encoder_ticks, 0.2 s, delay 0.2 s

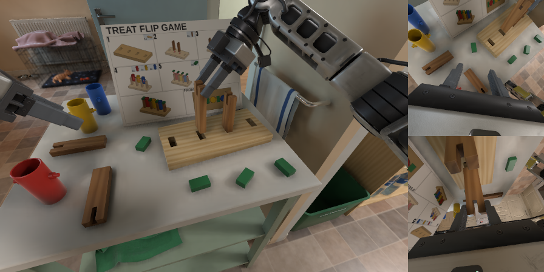R joints 83 21 -57 65 -73 95 120, 520 -39 175, -17 62 -76, -96 -28 -2, 39. L joints 78 72 -50 129 -85 81 18, 400 213 195, 45 -36 -82, -64 -77 -1, 58. Torso joints 346. Base. Camera 123 -7 376, 74 -6 -67, -9 -100 0
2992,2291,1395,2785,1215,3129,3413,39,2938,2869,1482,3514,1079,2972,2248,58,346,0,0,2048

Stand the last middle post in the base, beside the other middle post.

2975,2299,1391,2796,1212,3116,3421,28,2938,2869,1482,3514,1079,2972,2248,58,346,0,0,2048
